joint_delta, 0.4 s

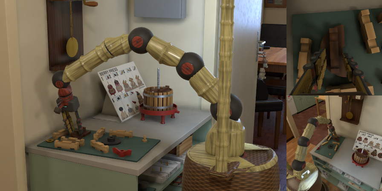R joints -15 43 11 68 -23 63 109, 753 88 55, 4 -36 -93, -99 -12 0, 40. Torso joints 71. Base. Camera -570 1663 715, 50 -83 -24, -86 -52 0

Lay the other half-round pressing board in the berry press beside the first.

R502500504504498492502460 B500500500
